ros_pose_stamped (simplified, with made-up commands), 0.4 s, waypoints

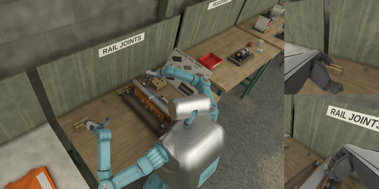R 628 -154 220, 12 43 -90, 97 15 20, 11, tips 15 29 124, 16 64 125, 6 45 63. L 549 329 183, 45 -54 -71, -76 -64 0, 71, tips 15 -4 124, 24 -90 125, 6 -90 125. Base. Camera -178 663 1329, 48 -48 -74, -64 -76 8
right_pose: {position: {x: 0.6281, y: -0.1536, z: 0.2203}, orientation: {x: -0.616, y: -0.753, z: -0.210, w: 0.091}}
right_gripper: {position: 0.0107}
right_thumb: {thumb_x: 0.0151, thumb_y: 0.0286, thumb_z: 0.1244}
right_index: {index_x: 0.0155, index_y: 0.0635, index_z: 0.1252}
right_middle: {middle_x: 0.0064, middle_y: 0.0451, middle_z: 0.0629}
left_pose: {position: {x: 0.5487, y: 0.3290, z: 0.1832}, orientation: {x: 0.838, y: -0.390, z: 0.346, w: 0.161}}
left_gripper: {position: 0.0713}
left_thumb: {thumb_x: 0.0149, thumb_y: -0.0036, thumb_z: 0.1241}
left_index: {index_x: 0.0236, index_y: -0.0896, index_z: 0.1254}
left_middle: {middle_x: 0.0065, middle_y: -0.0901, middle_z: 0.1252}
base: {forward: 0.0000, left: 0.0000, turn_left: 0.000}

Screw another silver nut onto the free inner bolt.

right_pose: {position: {x: 0.6269, y: -0.1535, z: 0.2206}, orientation: {x: -0.616, y: -0.752, z: -0.215, w: 0.095}}
right_gripper: {position: 0.0000}
right_thumb: {thumb_x: 0.0154, thumb_y: 0.0342, thumb_z: 0.1232}
right_index: {index_x: 0.0163, index_y: 0.0577, index_z: 0.1237}
right_middle: {middle_x: 0.0064, middle_y: 0.0452, middle_z: 0.0634}
left_pose: {position: {x: 0.5522, y: 0.3255, z: 0.1881}, orientation: {x: 0.835, y: -0.389, z: 0.352, w: 0.167}}
left_gripper: {position: 0.0708}
left_thumb: {thumb_x: 0.0150, thumb_y: -0.0036, thumb_z: 0.1241}
left_index: {index_x: 0.0232, index_y: -0.0902, index_z: 0.1256}
left_middle: {middle_x: 0.0065, middle_y: -0.0903, middle_z: 0.1253}
base: {forward: -0.0023, left: -0.0098, turn_left: 0.000}
